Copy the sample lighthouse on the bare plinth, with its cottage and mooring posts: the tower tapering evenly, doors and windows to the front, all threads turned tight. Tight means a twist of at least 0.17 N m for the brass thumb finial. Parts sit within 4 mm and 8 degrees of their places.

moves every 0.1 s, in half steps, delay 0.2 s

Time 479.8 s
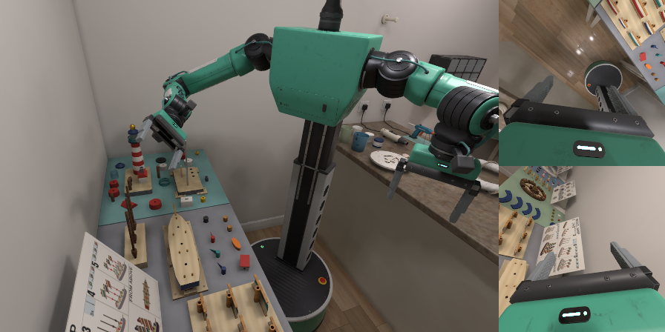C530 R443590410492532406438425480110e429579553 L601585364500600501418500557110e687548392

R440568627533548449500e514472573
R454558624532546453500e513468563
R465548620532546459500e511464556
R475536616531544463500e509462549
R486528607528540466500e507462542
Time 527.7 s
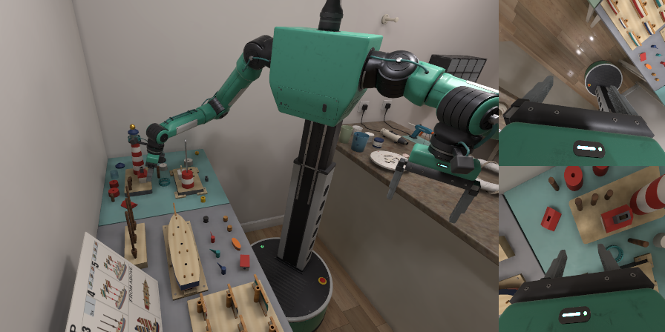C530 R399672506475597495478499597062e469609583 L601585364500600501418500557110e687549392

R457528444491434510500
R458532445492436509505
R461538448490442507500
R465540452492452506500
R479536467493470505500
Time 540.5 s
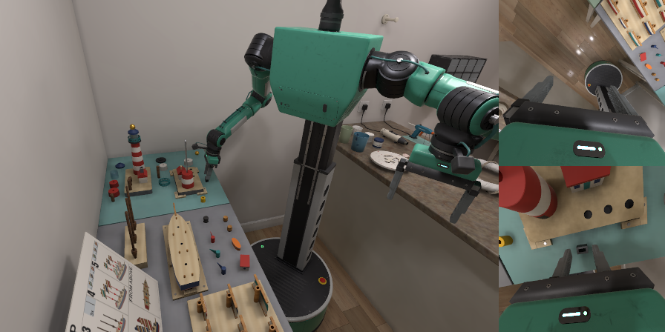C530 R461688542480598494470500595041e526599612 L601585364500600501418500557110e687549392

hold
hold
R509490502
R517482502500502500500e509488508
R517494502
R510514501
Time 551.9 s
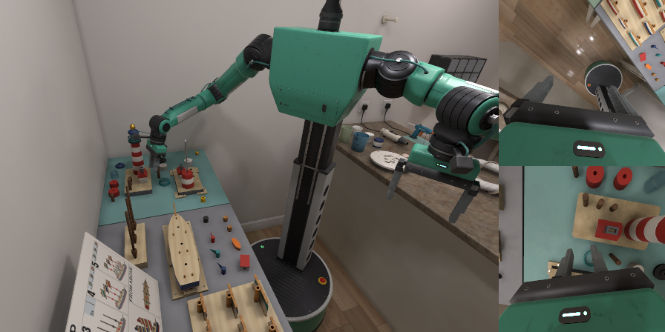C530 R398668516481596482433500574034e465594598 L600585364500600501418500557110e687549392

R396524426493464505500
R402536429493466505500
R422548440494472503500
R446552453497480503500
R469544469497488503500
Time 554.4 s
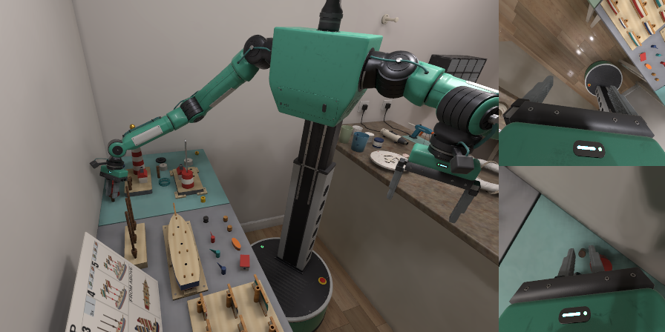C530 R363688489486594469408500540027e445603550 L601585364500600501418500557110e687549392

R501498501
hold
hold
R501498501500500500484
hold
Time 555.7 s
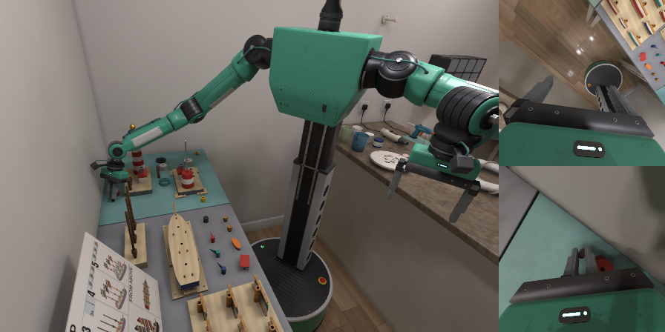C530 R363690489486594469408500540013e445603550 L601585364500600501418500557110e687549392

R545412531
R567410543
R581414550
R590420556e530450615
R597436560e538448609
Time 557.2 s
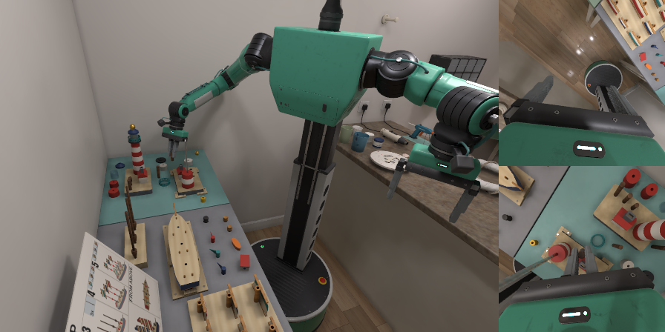C530 R422655527486594469408500540013e485580619 L601585364500600501418500557110e687549392

R555592535e572528490
R528602517e530532482
R510592509e512534478
R503566506
R503538503
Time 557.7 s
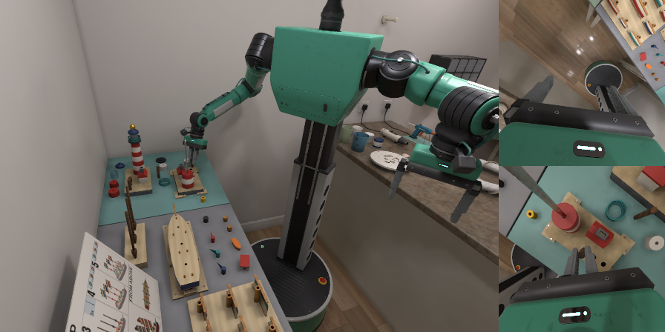C530 R443672540486594468408500540013e512589619 L601585364500600501418499557110e687549392

R503516503
R503504503
hold
hold
hold
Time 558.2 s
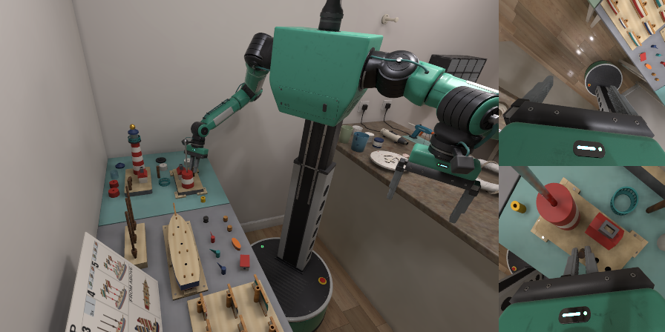C530 R443683541486594469408500540013e512593617 L601585364500600501418500557110e687549392

hold
R500500503
R499500504
hold
hold
hold
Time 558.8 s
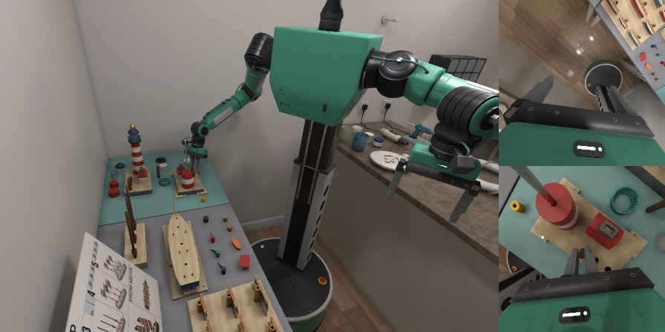C530 R443683541486594469408500540013e512593617 L601585364500600501418500557110e687549392

R500504503
R502510504
R502512504
R500512503
R501514501
R501516501
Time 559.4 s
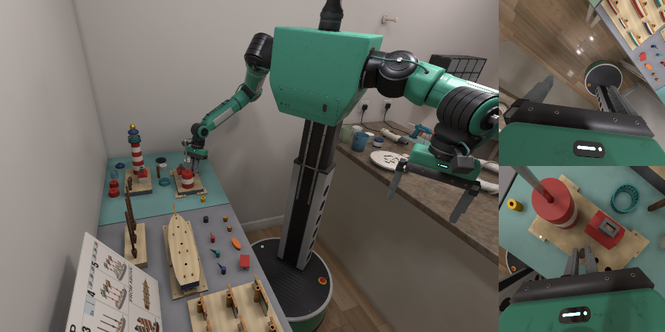C530 R443685541487594469408500540013e512593616 L601585364500600501418500557110e687549392

R501516501
R501514501
hold
hold
R499500501500500500512
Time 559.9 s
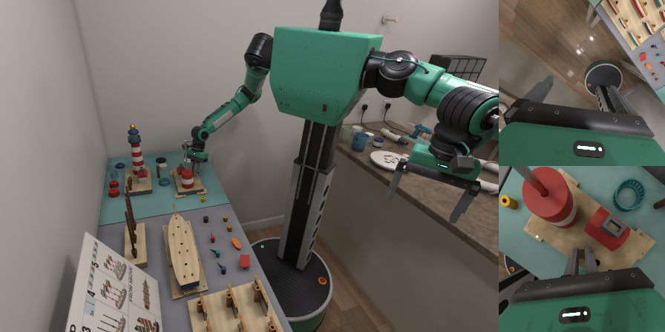C530 R443688541487594469408500540013e512595615 L601585364500600501418500557110e687549392

hold
hold
hold
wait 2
R502486504
R502470507
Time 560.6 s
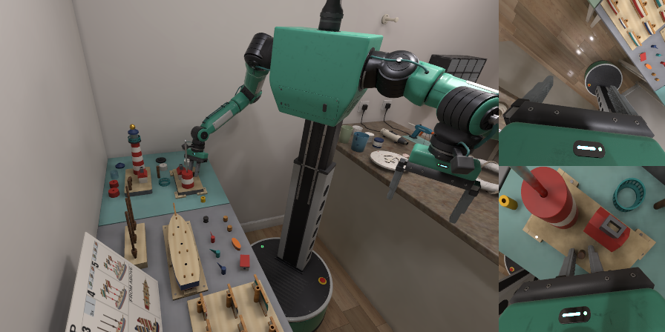C530 R443689541487594469408500540025e511595615 L601585364500600501418500557110e687549392

R492444512
R477422517
R447406522499496499500e462450530
R420408527500494500503e457468517
R397428533500492500500e457504493
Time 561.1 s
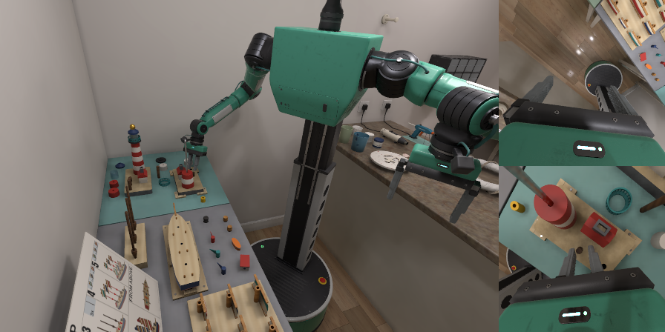C530 R441678543486594469408500540025e510589619 L601585364500600501418500557110e687549392

R381454537500492500500e443514483
R374484539499492499503
R373508541500492500506
R373524541499492501500
R373532541500492503504
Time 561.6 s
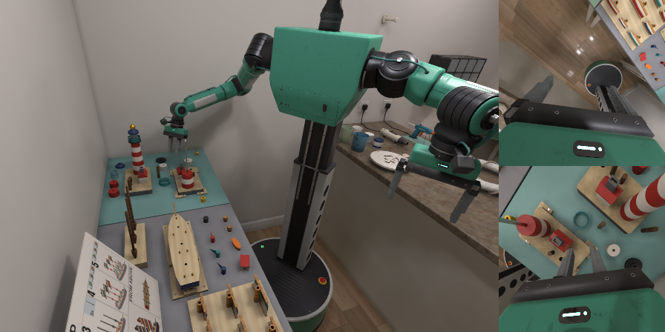C530 R418662550489594468406500534031e495587618 L601585364500600501418500557110e687549392

R376534541501492501500
R380536539501492501500
R394540533501494501500
R415544522501494501500
R448540509
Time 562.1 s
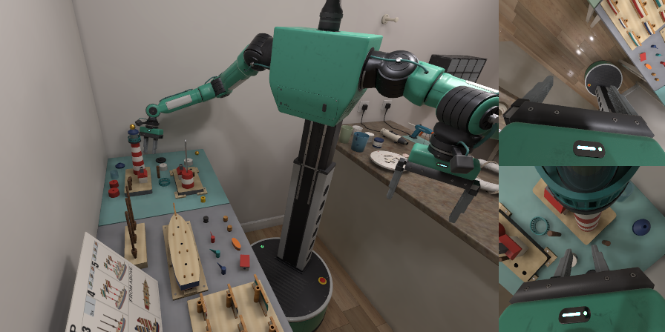C530 R381670561492594466403501526038e470589605 L601585364500600501418500557110e687549392

R477532501501500501503
R497518500501500501500
hold
hold
hold
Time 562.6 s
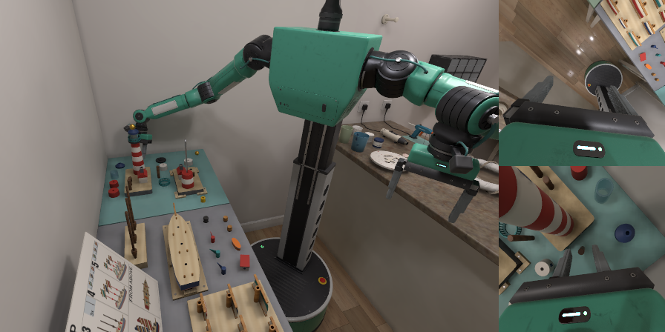C530 R368679563493594466403501524041e458593592 L600585364500600501418500557110e687549392

hold
hold
hold
hold
hold
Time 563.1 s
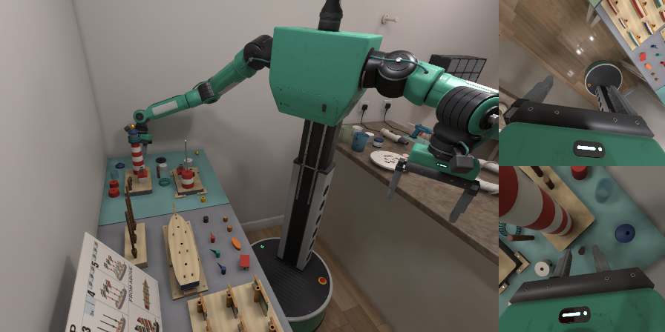C530 R368679563492594467403500523041e458593592 L601585364500600501418500557110e687549392

hold
R503498500
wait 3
R503504500500500500496
R506512500500500500488
R506522500
R504526501501500501496
R501524501
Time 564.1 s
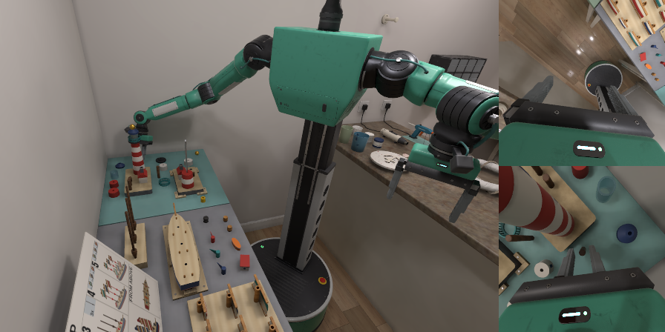C530 R369681563492594467403501523029e458593592 L601585364500600501418500557110e687549392

R500516500
R501508501
hold
hold
R503498500499500501483
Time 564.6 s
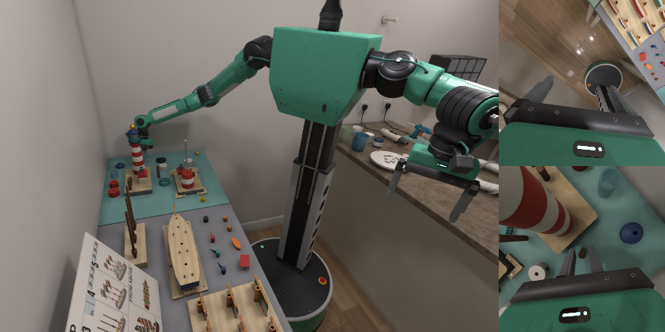C530 R369686563492594467403500523025e458596588 L601585364500600501418500557110e687549392

hold
hold
R501498501
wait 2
R503486500500500500504
R507470501
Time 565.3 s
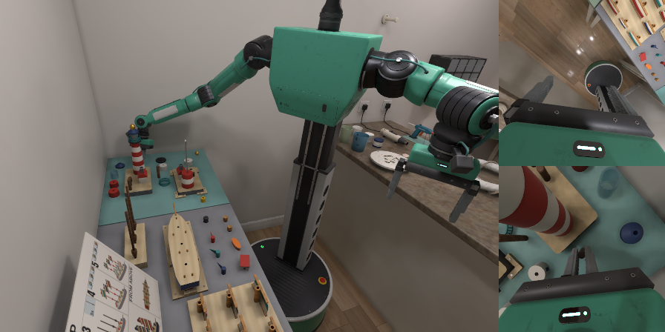C530 R369686563491594467403499523013e458596589 L601585364500600501418500557110e687549392

R524452498
R551442492500498500500
R587456485500494500500
R617478480499490499500
R632494475499490499500
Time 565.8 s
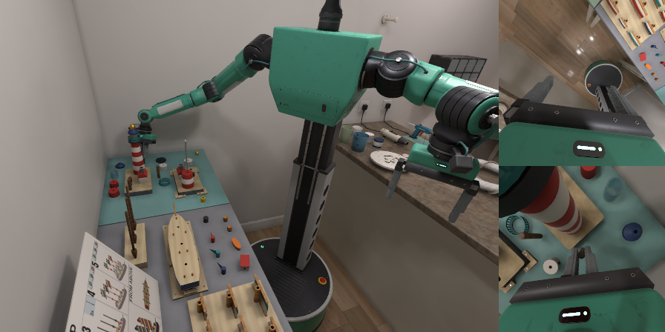C530 R376677561492594467403499523013e463592598 L600585364500600501418500557110e687549392

R635498472499490499500
R633500473499490499500
R635500475499490499500
R632498475499490499500
R629500475499492499500
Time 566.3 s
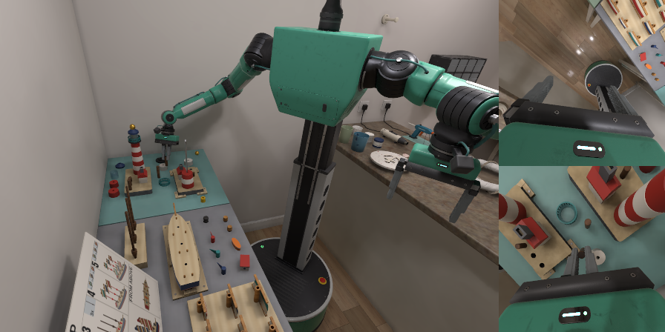C530 R409676555495594467401500514013e485589614 L601585364500600501418500557110e687549392

R617502477499492499500
R596506482499492499500
R562512489
R532518494
R513514498
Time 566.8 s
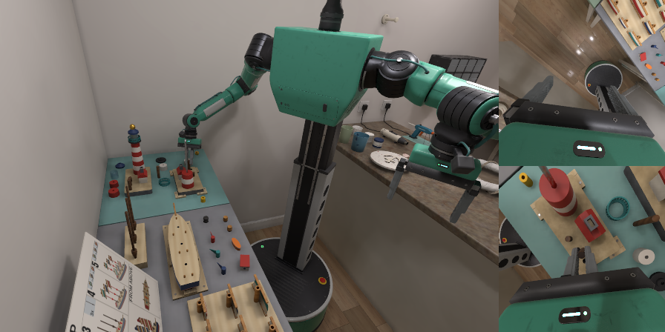C530 R438676550498594466400500507013e505586621 L601585364500600501418500557110e687549392

hold
hold
hold
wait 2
R500500503
R499500504
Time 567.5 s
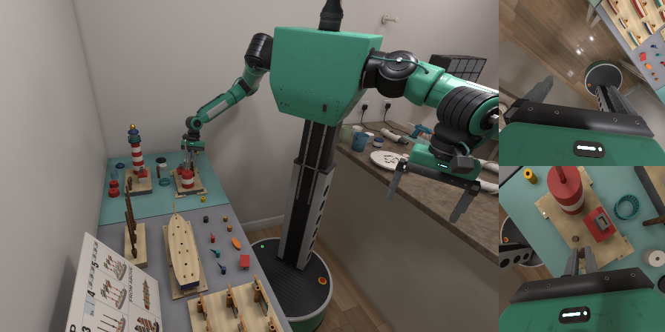C530 R441679549498594466400501507013e507587620 L601585364500600501418500557110e687549392

hold
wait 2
R500504503
R499510504
R500512503
R500512503
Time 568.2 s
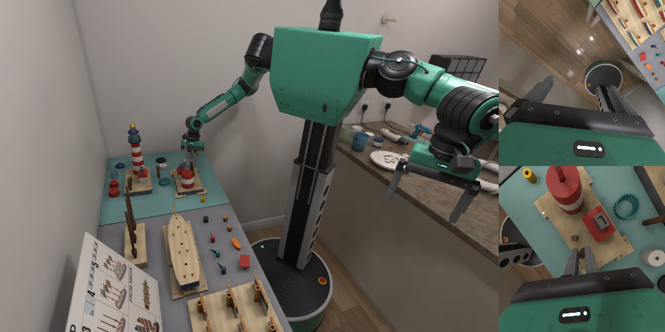C530 R441679549498594466400501507013e507587620 L601585364500600501418500557110e687549392

R501514501
R501514501
R501514501
R500514503
hold
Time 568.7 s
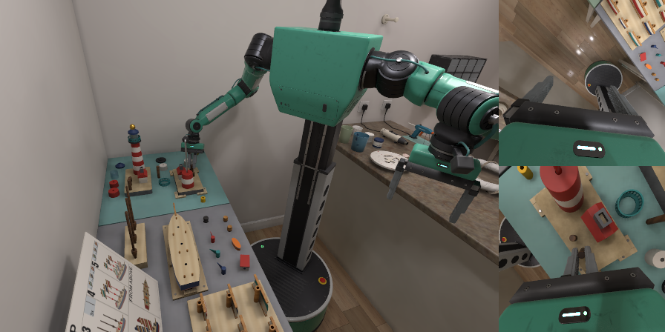C530 R440683549498594466400501507013e507589619 L601585364500600501418500557110e687549392

R501502501
R501500501
hold
R501500501500500500512
hold
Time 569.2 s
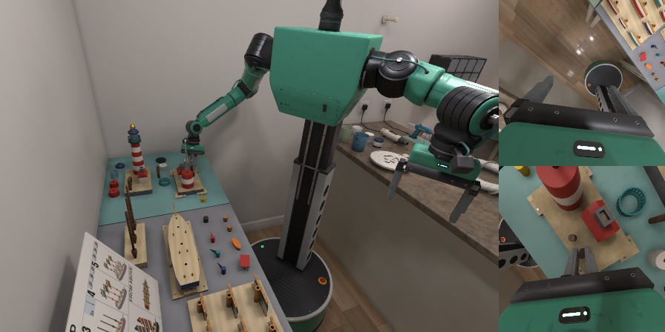C530 R440685550498594466400500506013e507590619 L601585364500600501418500557110e687549392

hold
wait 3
R500488503
R499476504
R496454507
R486438506
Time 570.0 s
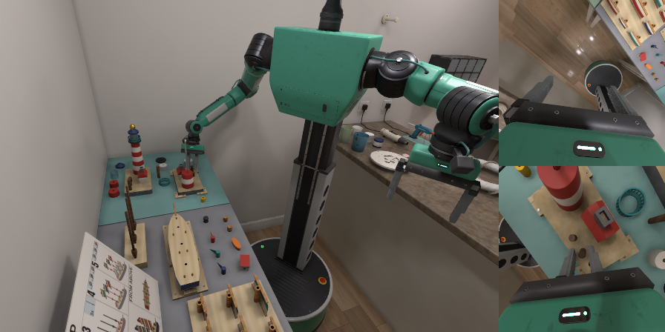C530 R440683550498594466400500507025e507589619 L601585364500600501418500557110e687549392

R456430500499504501500
R426436492500510500507
R399460486499512499500
R386484482499514499505
R382504484500514500500
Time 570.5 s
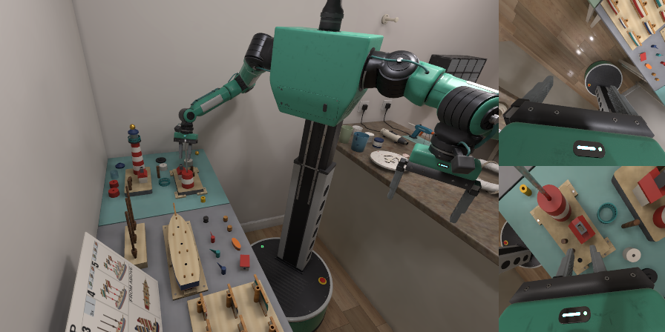C530 R429668549496594466401500511032e502584622 L601585364500600501418500557110e687549392

R389516485500514500503
R409524484500510500500
R431530486500508503500
R463528490
R487522493
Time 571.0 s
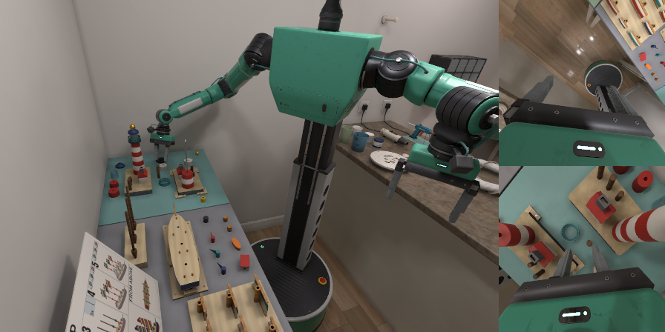C530 R401671544494594466402501522040e481589611 L601585364500600501418500557110e687549392

R498512496500502500500
R500504500
hold
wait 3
R503498500
hold
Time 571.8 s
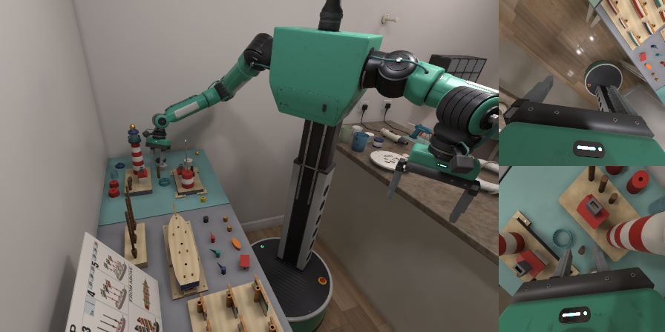C530 R398676542492594466403501524040e477593607 L601585364500600501418500557110e687549392

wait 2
R501506501500500500497
R503514500501500501500
R503524500501500501492
R503528500501500501488
R503526503
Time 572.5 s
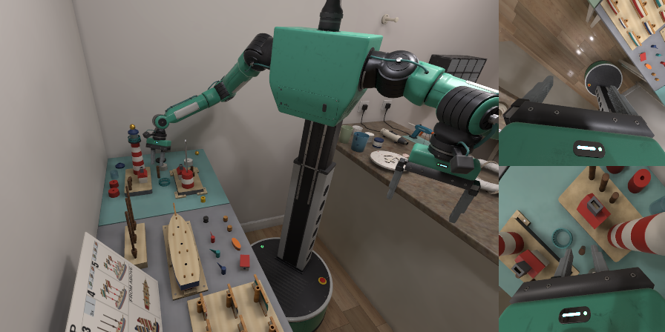C530 R398677542492594467403500524037e477593606 L601585364500600501418500557110e687549392

R503518500
R501510501
hold
hold
R501498501500498500483
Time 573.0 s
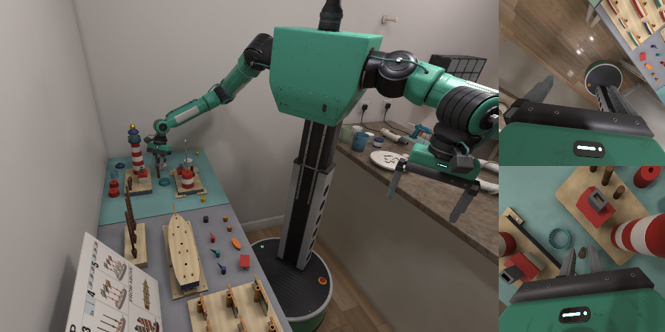C530 R398683542492594467403499524025e477596604 L601585364500600501418500557110e687549392

hold
hold
hold
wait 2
R501486501500500500504
R506472503
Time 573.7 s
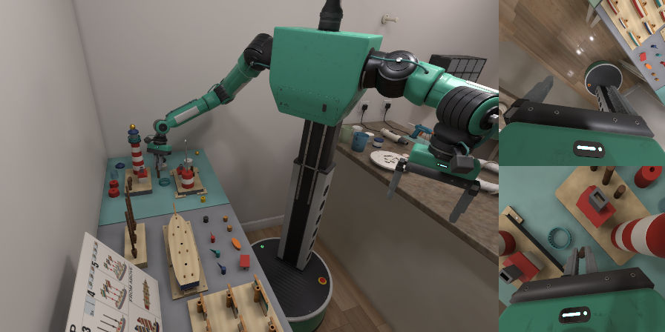C530 R398683542492594467403500523013e477596604 L601585364500600501418500557110e687549392

R522454509499498501500
R542446517497496500500
R575458531499492499500
R604478541499486499500
R619492547500484500500
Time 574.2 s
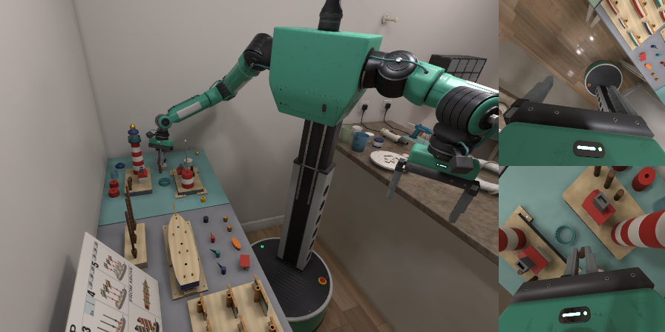C530 R402675544492594467402499522013e480591610 L601585364500600501418500557110e687549392

R618498546500486500500e596476540
R604502541499488499500e603500521
R585506535499490499500e600522500
R555512523501492499500e573528488
R530516511e540524486
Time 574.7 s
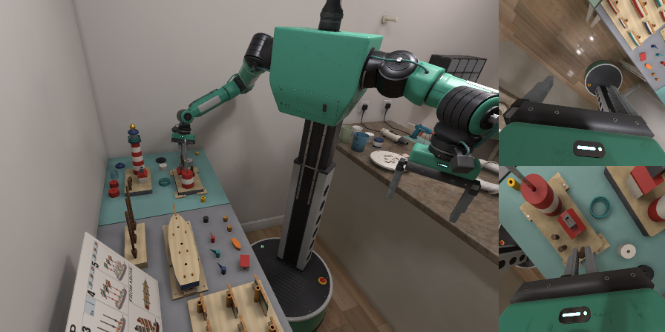C530 R430672555496594466401500510013e503585621 L601585364500600501418500557110e687549392

R510514504500498500500e515516489
hold
hold
hold
R500504503
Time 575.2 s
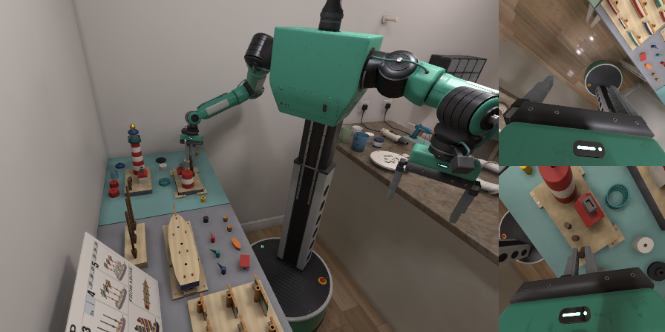C530 R438675558498594466400500506013e514590619 L601585364500600501418500557110e687549392

R499510504
R499512504
R499512501
R500514500
R501516501
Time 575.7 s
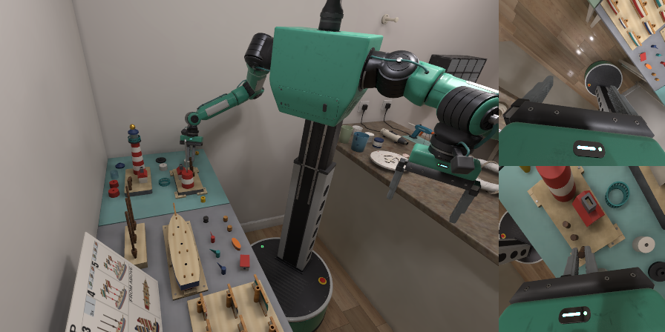C530 R437676558498594466400500506013e514591619 L601585364500600501418500557110e687549392

R500516503
R500514503
hold
R501502501
hold
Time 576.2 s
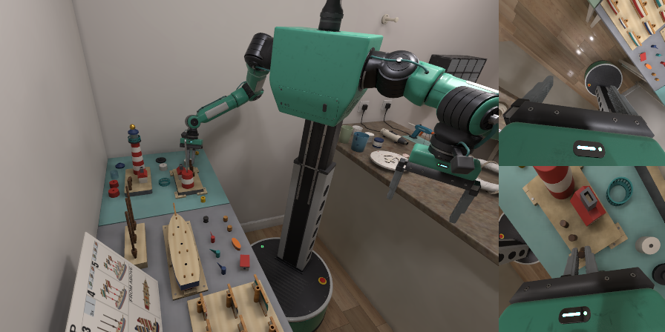C530 R437681558498594466400500506013e514592617 L601585364500600501418500557110e687549392

hold
R501500501500500500512
hold
hold
hold
hold
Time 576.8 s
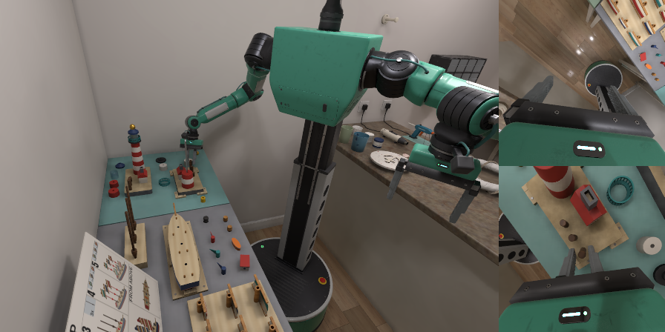C530 R437681558498594466400500506025e514593617 L601585364500600501418500557110e687549392

hold
hold
hold
R500500503
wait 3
R500486503
R499472510499500499510
R494462527494496500500
R486464550489492500524e512484511
R476492579482486499500e506500500
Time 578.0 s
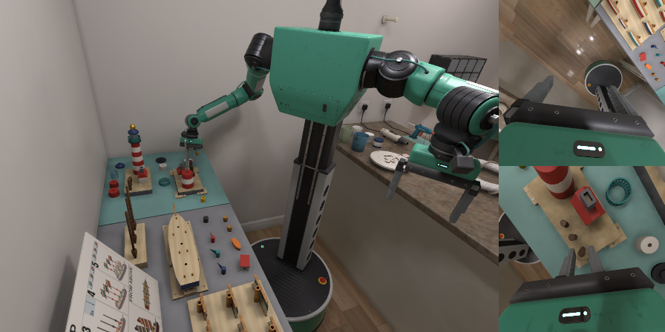C530 R437679559498594466400500506035e514591618 L601585364500600501418500557110e687549392

R470524600476480500518e484514491
R467544595475480501500
R472548572479484499500
R485542537487490499500
R496532510
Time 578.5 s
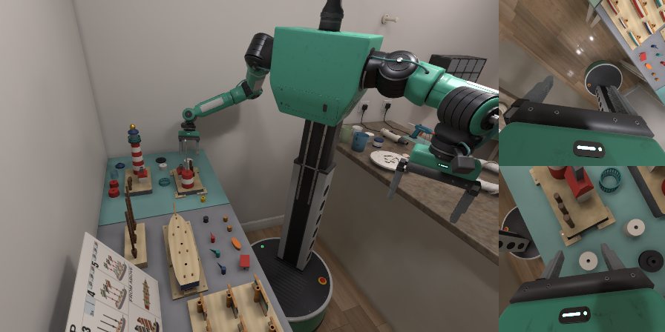C530 R432678576503588452400501495074e511591618 L601585364500600501418499557110e687549392

R503518500
hold
hold
hold
R501506499499500501497
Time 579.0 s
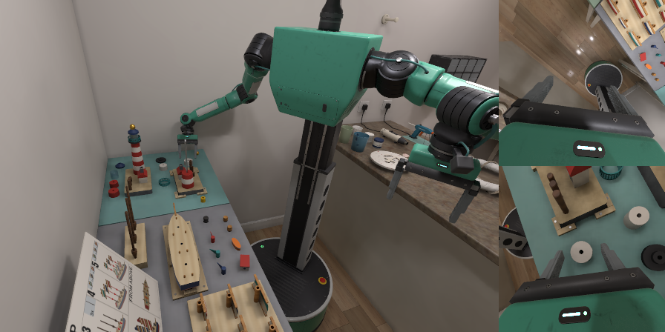C530 R429686582507584446401501489074e506596614 L601585364500600501418500557110e687549392

R503514494499500501490
R504524493
R504530496501500501497
R504528498
R503520500
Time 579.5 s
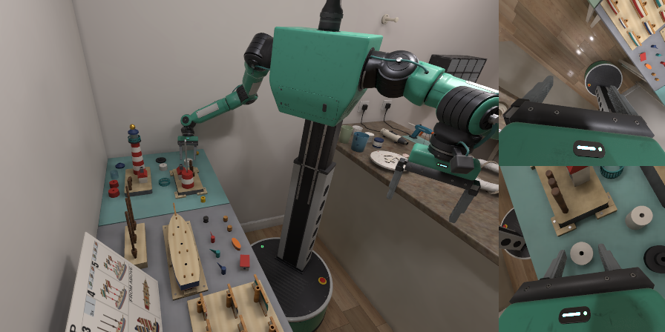C530 R429688582506584445401500489064e506597613 L601585364500600501418500557110e687549392

R500510500
R501504501
hold
R501500501500500500480
hold
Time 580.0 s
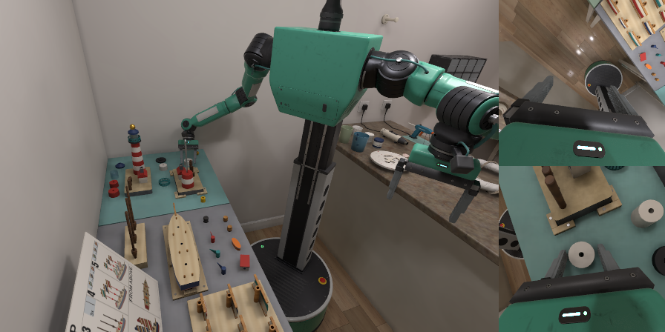C530 R429694581506584446401500489061e506600611 L601585364500600501418500557110e687549392

hold
hold
hold
hold
R501486501
R500472500
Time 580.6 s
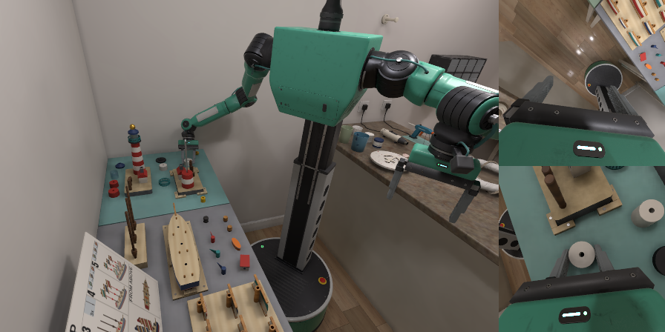C530 R429694581506584446401500489049e506600611 L601585364500600501418500557110e687549392

R503450494
R505428483500498500500
R510412463500494500500
R512404446497490500500
R516402430497488500500
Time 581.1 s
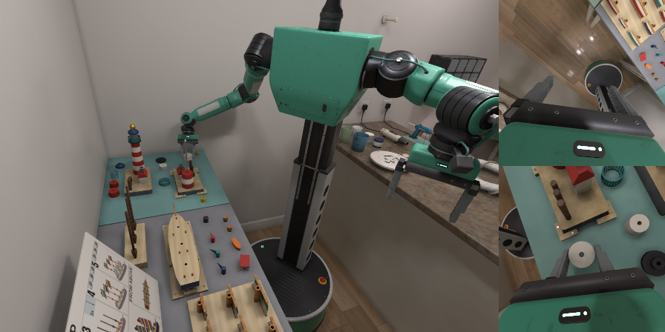C530 R430682578506584447401500488049e509595615 L601585364500600501418500557110e687549392

R515400424499486499500e510486509
R517402420499486499500e510508495
R515402422499488499500e508522486
R515402422499488499500e493510493
R517402423499486499500e476494502
